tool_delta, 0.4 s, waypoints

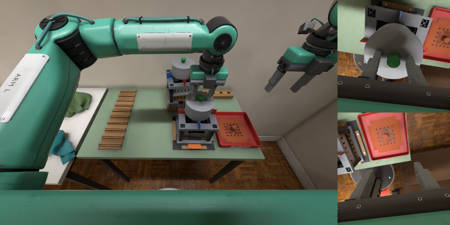R 372 259 320, 0 100 1, 100 0 -2, 75. L 123 324 344, -1 100 0, 100 1 -1, 48. Base. Head 0 50. Camera 572, 0 77 64, 100 0 0

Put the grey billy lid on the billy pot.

R500500500 L499496469500500500500 B500500500
